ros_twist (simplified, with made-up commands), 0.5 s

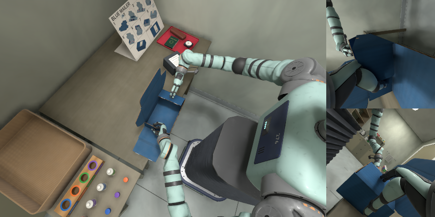R 468 -168 836, -2 43 -90, -3 90 44, 80, tips 13 -8 104, 18 85 106, 4 84 105. L 482 58 779, 77 1 -64, -2 100 0, 0, tips 11 -32 104, 17 -42 105, 3 -43 104. Base. Camera 354 274 1574, 16 -40 -91, -89 -46 5

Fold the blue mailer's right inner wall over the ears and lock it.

right_twist: {linear: {x: -0.001, y: 0.043, z: -0.055}, angular: {x: -0.24, y: -0.02, z: 0.00}}
right_gripper: {position: 0.063}
right_thumb: {thumb_x: 0.000, thumb_y: 0.015, thumb_z: -0.001}
right_index: {index_x: 0.000, index_y: -0.018, index_z: -0.002}
right_middle: {middle_x: 0.000, middle_y: -0.016, middle_z: -0.001}
left_twist: {linear: {x: 0.000, y: 0.001, z: 0.000}, angular: {x: 0.00, y: 0.00, z: 0.00}}
left_gripper: {position: 0.000}
left_thumb: {thumb_x: 0.000, thumb_y: 0.000, thumb_z: 0.000}
left_index: {index_x: 0.000, index_y: 0.000, index_z: 0.000}
left_middle: {middle_x: 0.000, middle_y: 0.000, middle_z: 0.000}
cmd_vel: {linear: {x: 0.000, y: 0.000}, angular: {z: 0.000}}
